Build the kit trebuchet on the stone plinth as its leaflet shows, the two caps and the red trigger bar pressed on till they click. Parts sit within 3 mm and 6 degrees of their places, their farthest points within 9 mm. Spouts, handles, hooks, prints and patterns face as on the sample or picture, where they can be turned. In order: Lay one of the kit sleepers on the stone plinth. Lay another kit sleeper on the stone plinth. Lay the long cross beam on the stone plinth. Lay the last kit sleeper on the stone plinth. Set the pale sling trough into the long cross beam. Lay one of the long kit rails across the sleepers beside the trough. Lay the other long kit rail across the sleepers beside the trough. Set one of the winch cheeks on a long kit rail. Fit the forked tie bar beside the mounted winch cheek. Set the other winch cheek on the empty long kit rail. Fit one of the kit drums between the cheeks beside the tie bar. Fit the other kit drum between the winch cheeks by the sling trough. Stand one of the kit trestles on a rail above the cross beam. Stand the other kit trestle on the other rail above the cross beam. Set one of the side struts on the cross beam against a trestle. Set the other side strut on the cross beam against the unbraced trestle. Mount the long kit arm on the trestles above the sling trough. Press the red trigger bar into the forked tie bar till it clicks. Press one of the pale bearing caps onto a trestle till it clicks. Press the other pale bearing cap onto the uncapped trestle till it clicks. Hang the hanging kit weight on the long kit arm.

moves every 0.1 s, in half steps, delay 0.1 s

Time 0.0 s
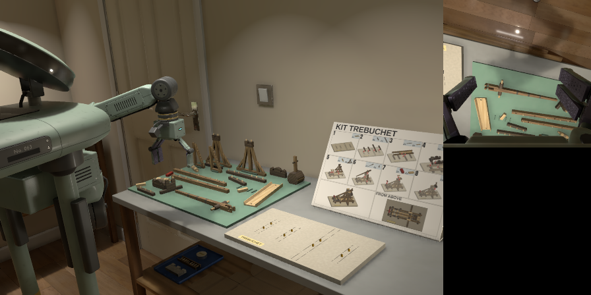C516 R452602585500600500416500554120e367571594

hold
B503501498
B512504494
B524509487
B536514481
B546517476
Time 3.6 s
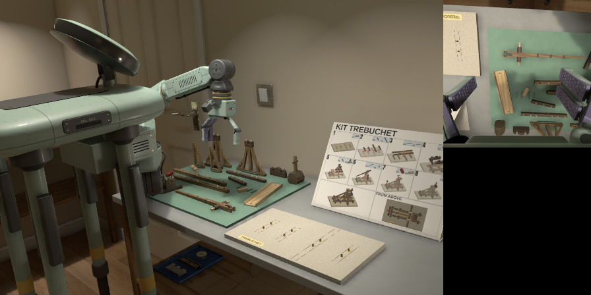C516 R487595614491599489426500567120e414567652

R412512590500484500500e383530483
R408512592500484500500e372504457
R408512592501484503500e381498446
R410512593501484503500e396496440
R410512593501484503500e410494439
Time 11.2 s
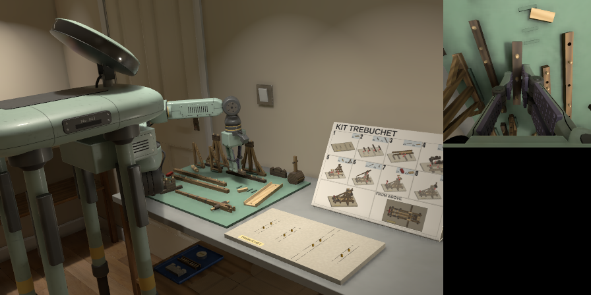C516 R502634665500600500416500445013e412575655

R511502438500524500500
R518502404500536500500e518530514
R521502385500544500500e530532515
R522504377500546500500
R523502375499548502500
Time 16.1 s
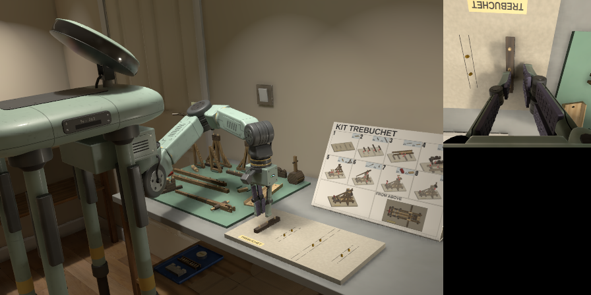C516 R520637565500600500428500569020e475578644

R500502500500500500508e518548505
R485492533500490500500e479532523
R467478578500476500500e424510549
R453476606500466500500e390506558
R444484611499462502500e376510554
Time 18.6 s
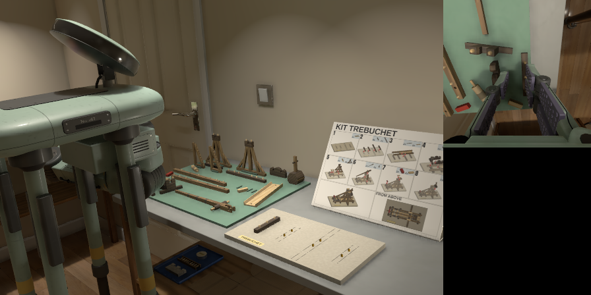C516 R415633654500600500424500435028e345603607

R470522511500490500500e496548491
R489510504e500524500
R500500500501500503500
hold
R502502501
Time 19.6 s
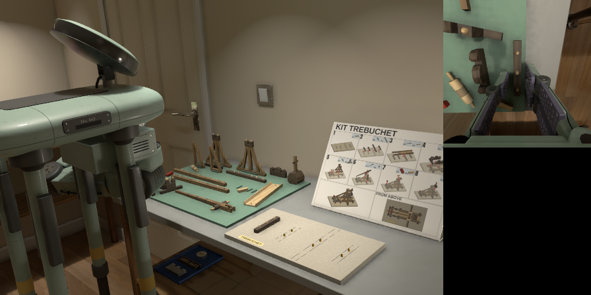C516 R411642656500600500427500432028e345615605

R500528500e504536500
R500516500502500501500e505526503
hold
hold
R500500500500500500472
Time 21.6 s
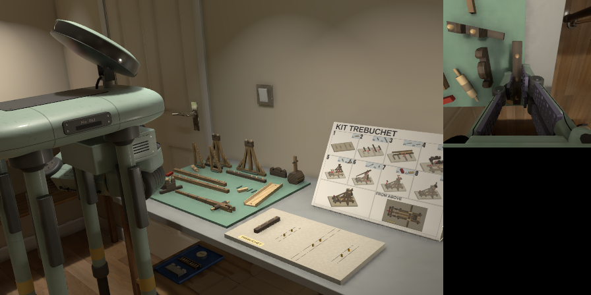C516 R411634656500600500427500432013e345608606

hold
R500502500
hold
hold
R498502499
hold
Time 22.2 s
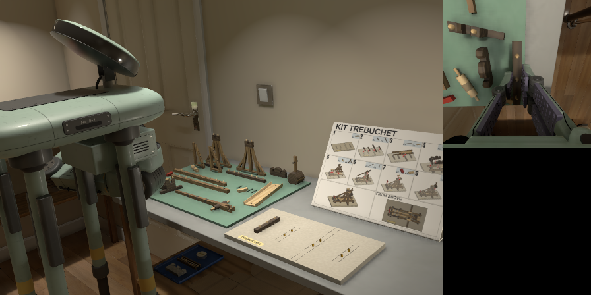C516 R411635656500600500427500432013e345608606

hold
hold
R526486493500506500500e504458506
R554470482500514500500e510412512
R585460469500522500500e521370515
R605462461498526499500e537356519
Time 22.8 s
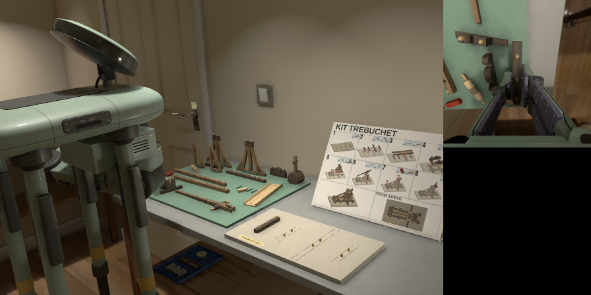C516 R418631654499600500422499437013e347592608

R618472454498530499500e552386542
R620486449499532497500e559446570
R620496445499534497500e566482592
R617502443499534497500
R615506437499534497500
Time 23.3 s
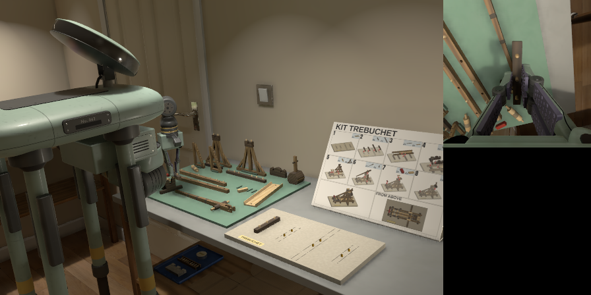C516 R449626641499600500408499461013e364575627

R612508434499532497500e600490591
R608510429499534497500e617502593
R607510427498534499500e626502587
R605510421498534499500e643512580
R603508418499534497500e648506562
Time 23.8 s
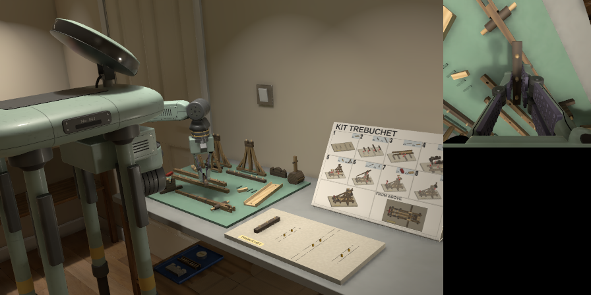C516 R478628623499600500400499491013e396573649

R597510415499536497500e650506545
R595508411499536497500e660516534
R591510405498534499500e660512516
R587510403498534499500
R581508402499534497500e649504481
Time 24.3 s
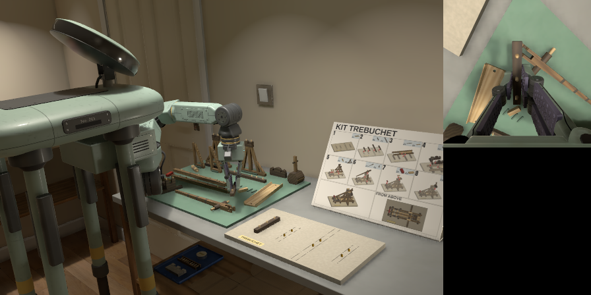C516 R503631599499600500403499523013e437574656

R579508399499534497500e645508471
R578510391499536497500
R571510392498534499500
R565510390498534499500
R562514388499534497500
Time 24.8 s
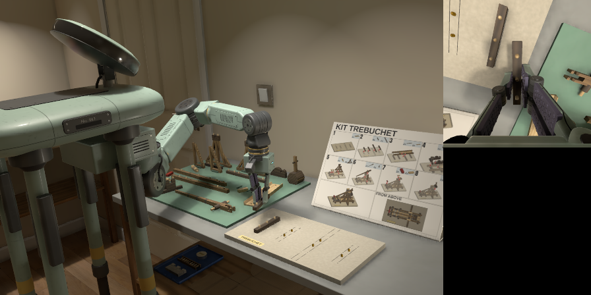C516 R523633572499600500414499552013e474574643

R554522395499530497500
R546532405499526497500
R534534430498520499500
R522532453498514499500
R512520477
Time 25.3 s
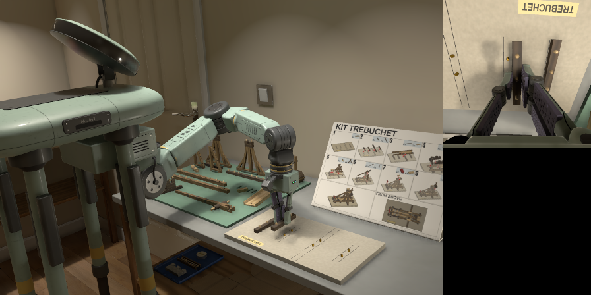C516 R534640548499600500429499570013e494578628

hold
hold
hold
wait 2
R502498501
hold
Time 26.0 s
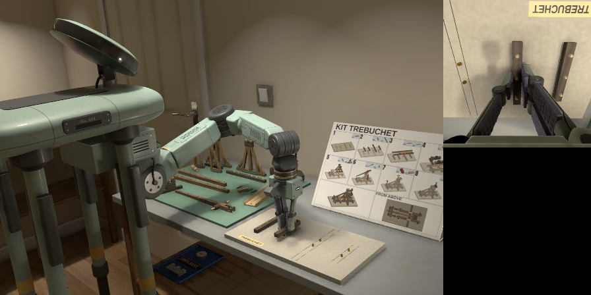C516 R535642547500600500430500571013e494578627

hold
hold
R500502500500502500500
R499504502
R499508502500502500500
R500510500
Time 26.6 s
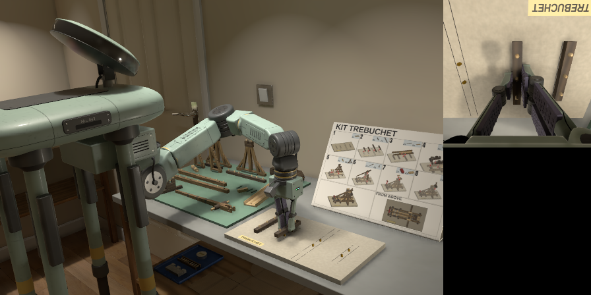C516 R535642547500600500431500572013e494579627

R500510500
R500510500
R500510500
R500510500
R500506500
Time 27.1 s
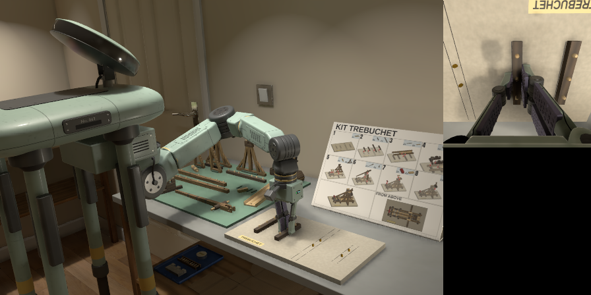C516 R536645547500600500431500572013e495580627

R500502500
R500500500
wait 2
R500500500500500500510
R500500500500500500506
hold
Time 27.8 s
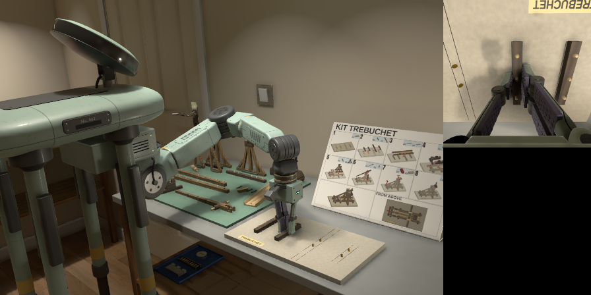C516 R536645547500600500431500572020e495580627

hold
R500498500
R500494500
R495478509500496500500
R488456523500490500500
R475450553500478500508
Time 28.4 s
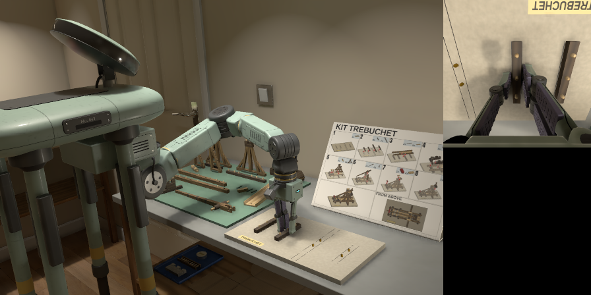C516 R535641548500600500430500571020e492577629

R464464585500464500500e435504566
R457478611499454502500e414520584
R456490617499452502500e404516579
R458496622501450503500
R462498622502452501500
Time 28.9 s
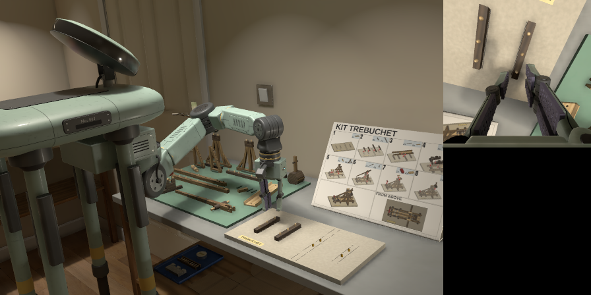C516 R525634573500600499409501542028e469579648

R467500627502452501500
R470500629502452501500
R474498626502454501500
R478498630500454500500
R481498630500456500500
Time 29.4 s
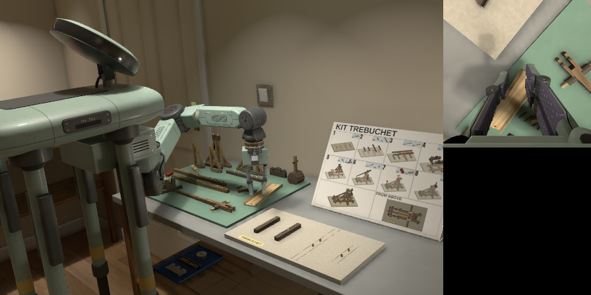C516 R517634603500600500400500504028e445580657

R485498631502456501500
R488498629502456501500e436488499
R492498631502458501500e449482494
R494498631502458501500
R496498631502460501500
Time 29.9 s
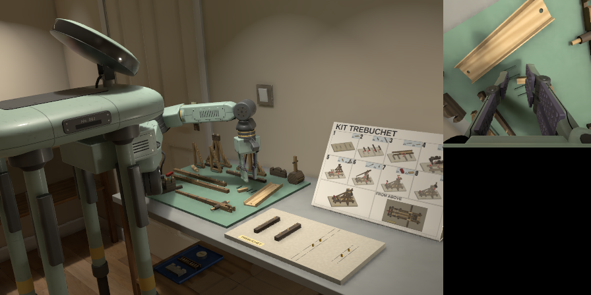C516 R513633641500600499408500461028e424580658

R499500630502460501500
R501506617503464499500
R502514602503470499500
R503516573501478498500
R504514545502486501500
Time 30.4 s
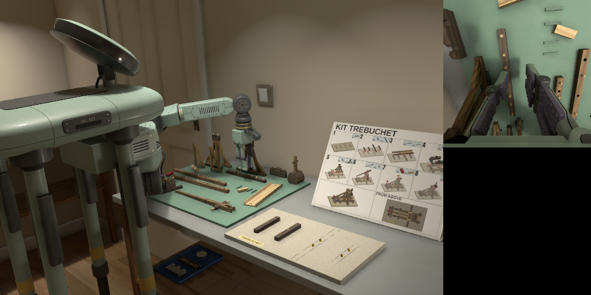C516 R512634671500600499425499433028e423582659

R503506520
hold
R501500498
hold
hold
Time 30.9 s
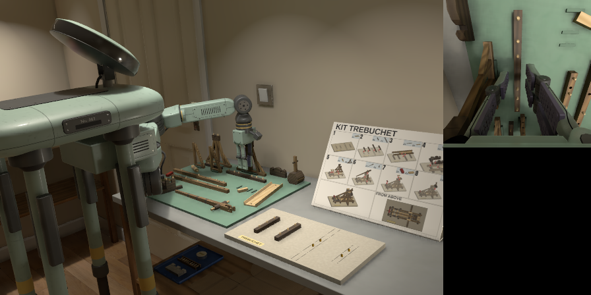C516 R512636675499600500428500430028e424583659

R501512498499500497500
R501524498
R501536498
R501540498
R501536498
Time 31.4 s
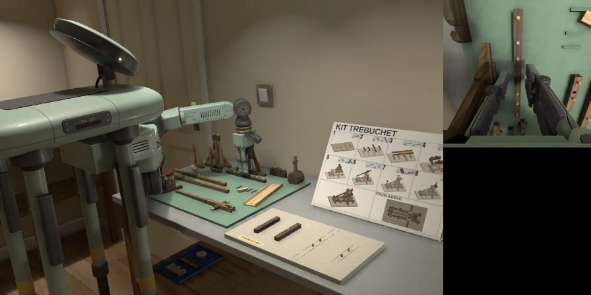C516 R513641675500600500428500430028e423586660

R500526500
R500512500
R500504500
hold
R500500500500500500472
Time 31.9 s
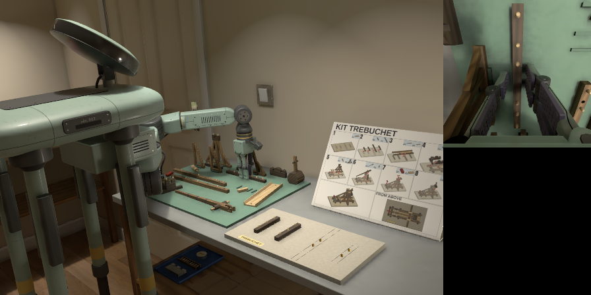C516 R513646675500600500428500430028e423588660

hold
hold
hold
hold
hold
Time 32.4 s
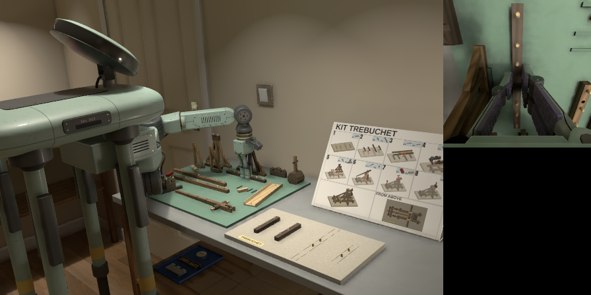C516 R513646675500600500428500430014e423588660

hold
hold
hold
R500494500
R500486500
R499470502
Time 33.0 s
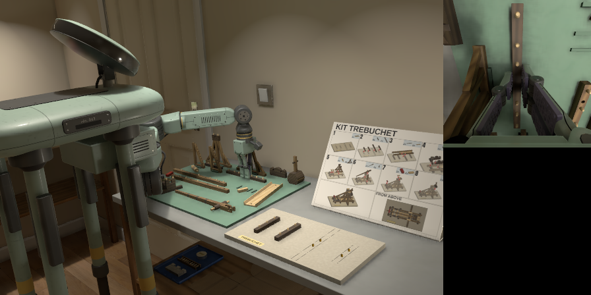C516 R513645675500600500428500430013e423587660

R499458502
R500454500
R501460498
R500474500
hold
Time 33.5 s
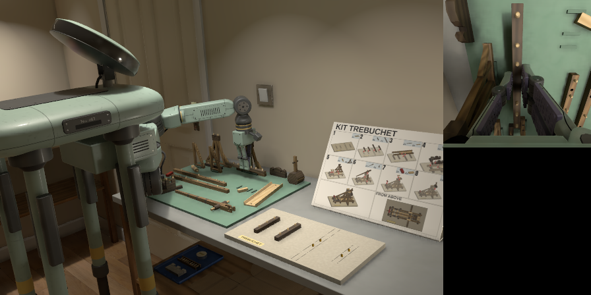C516 R513635675501600500428500430013e424582659

hold
hold
R508492471500492500500
R518484438500480500500
R528486404502472501500
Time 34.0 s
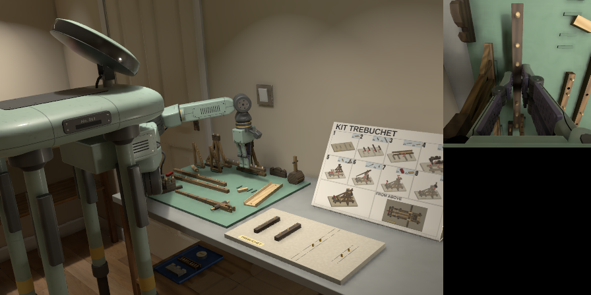C516 R514633671501600500431500427013e425580659

R533492382500464500500
R534498376500462500500
R536502372498460499500e547494497
R537504371498460499500e559506499
R537502375498460499500e564496492
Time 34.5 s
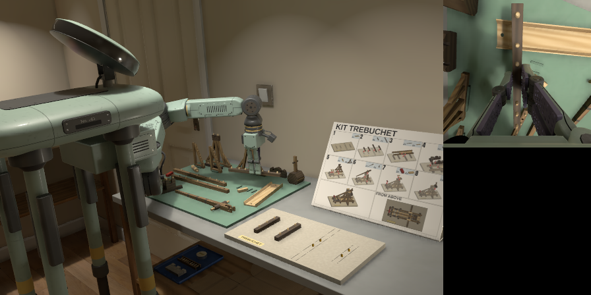C516 R523632640500600501459501409013e436576657

R538502373497460501500e574504491
R536502372498460499500e582506485
R537504371498458499500e586496476
R536500372498458499500e593504471
R537502371498460499500e597506464
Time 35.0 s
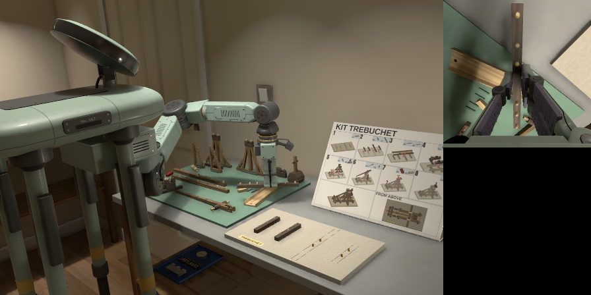C516 R533633606500600501495501400013e458576652

R538504373498460499500e597500455
R538502373500460500500e601508448
R536502372500460500500e598508440
R535502374498460499500
R537502371498458499500e584488419
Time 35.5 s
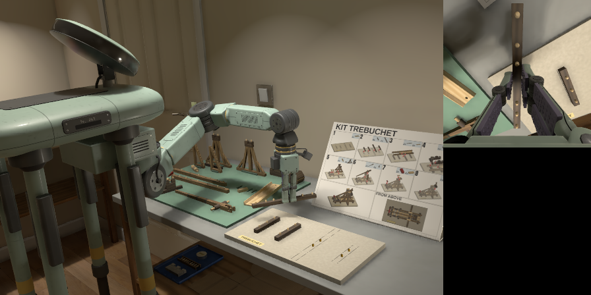C516 R542634572500600501530501405013e484576636

R538504373499460497500e587516417
R538510373499460497500e584520410
R533520382498462499500e568510411
R528526396498466499500e553506417
R523532420499474497500
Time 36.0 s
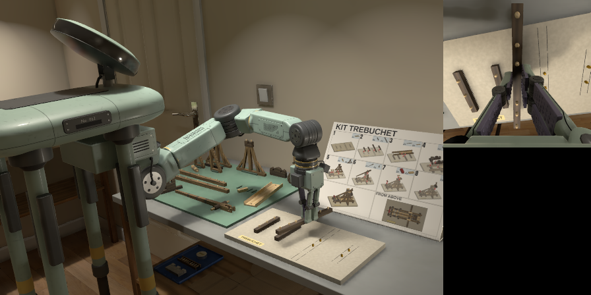C516 R552637540499600500562501421013e504578613

R516530450499484497500
R509518478498492499500
R504506493
hold
hold
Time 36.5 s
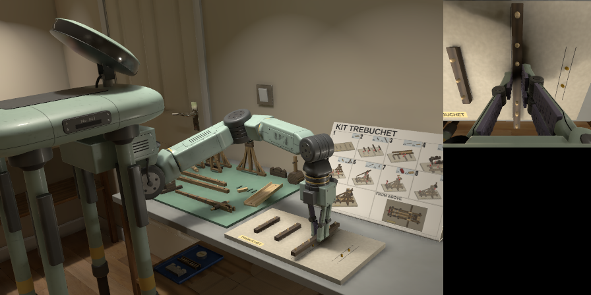C516 R555641530500600500570500428013e507580607

hold
R499502502498500504500
R499506502495500504500
R501510503
R502510501499500502500
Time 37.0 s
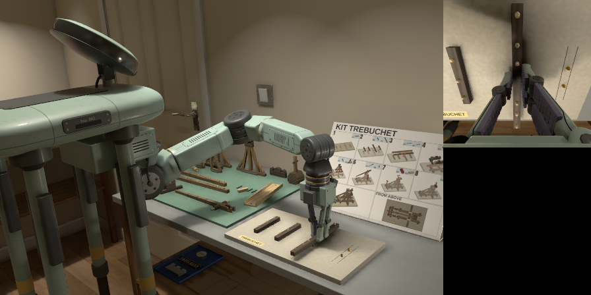C516 R555642531498600498570500428013e507581608

R500510500
R500514500
R500520500
R500502500500500500500
hold
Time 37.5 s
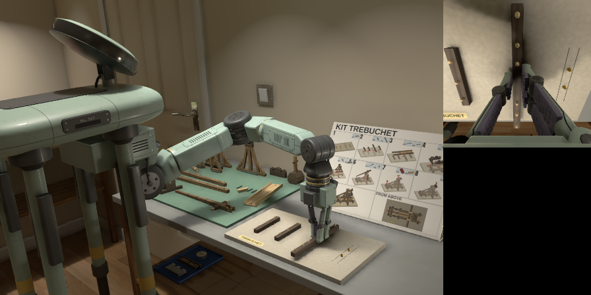C516 R555643531499600498570500428013e508581608

hold
hold
hold
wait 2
R499498497
R499496497
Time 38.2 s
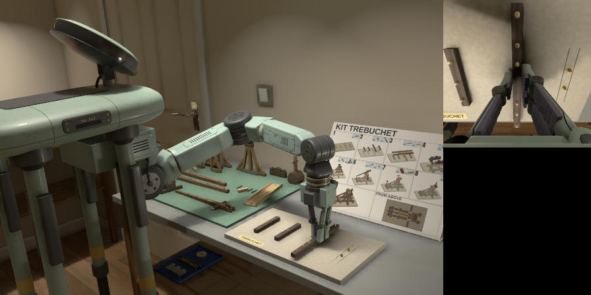C516 R555643531498600498570500428013e507581608

R500496500503500499500
R502498501504500497500
R502502501
R500504500
R499508502
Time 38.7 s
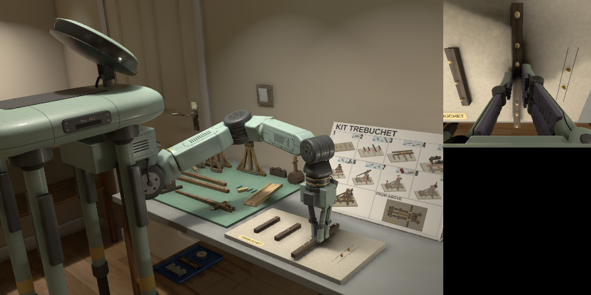C516 R555643530499600500570500428013e508581607

R500510500
R500512500
R499512497
R498506499
R498500499
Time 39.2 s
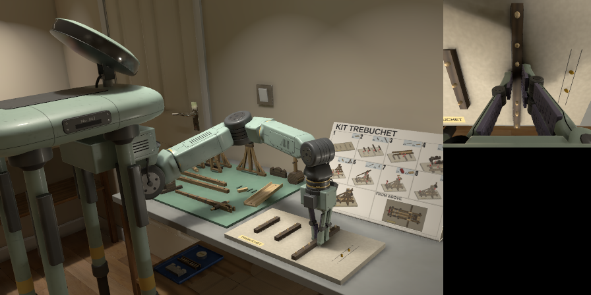C516 R555645531499600500570500428013e508582608

hold
hold
R498500499500500500510
R498500499500500500506
hold
hold
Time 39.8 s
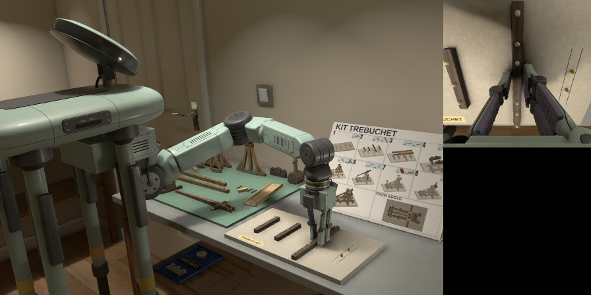C516 R555645531499600500570500428020e508581608

R500498500
R500494500
R500484504500502500500
R494464520500506500500
R485450542500510500500
R474452577497518501500
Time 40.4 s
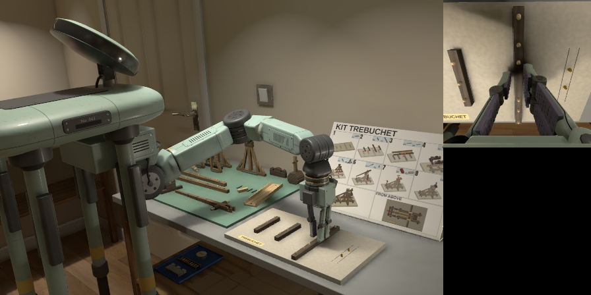C516 R554639533500600500568500426020e505578611

R464464605497526501500
R459478620497532501500
R458488622497532501500
R457492624496532503500e421524594
R457492624496532503500e418528586
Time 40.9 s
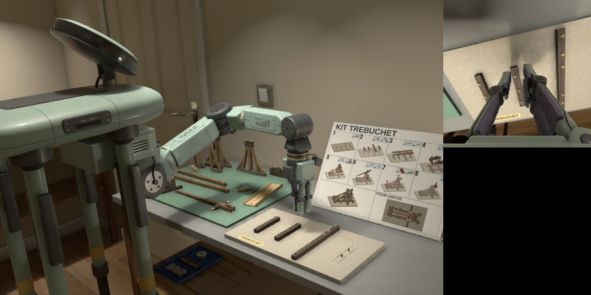C516 R544632561500600497547497412020e486579636

R458492622498532504500e414524575
R457490624498532504500e412524567
R458490622498532504500e412526558
R457492624498532504500e408514549
R457492624499532502500e402492538
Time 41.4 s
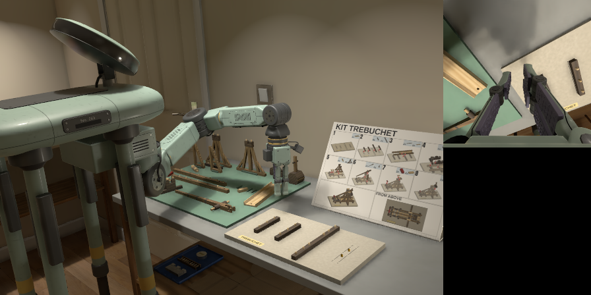C516 R533629593497600494521495402020e462585653

R457490624499532502500e402484529
R457490624498532504500e407478520
R457490624498532504500e420492516
R458490622498532504500e427484508
R458492622498532504500e435488505
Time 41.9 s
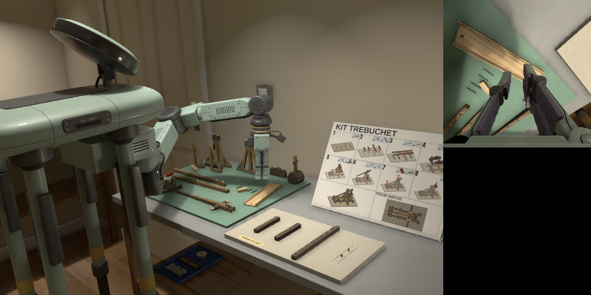C516 R521627626494600493492493401020e439582658

R457490624501532503500e443492502
R459490620499532502500e452484498
R457490624500534504500e457486496
R459490620501532503500e473498500
R460492619501532503500e479490496
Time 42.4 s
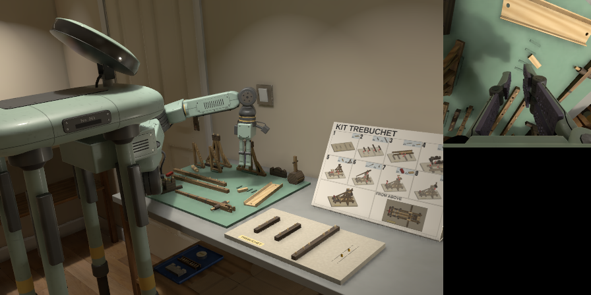C516 R509624658489599494463490407020e427579658

R461490621501532503500e486480493
R459488620501532503500e496488495
R457492624500532504500
R461498621500532504500
R460510614501530503500
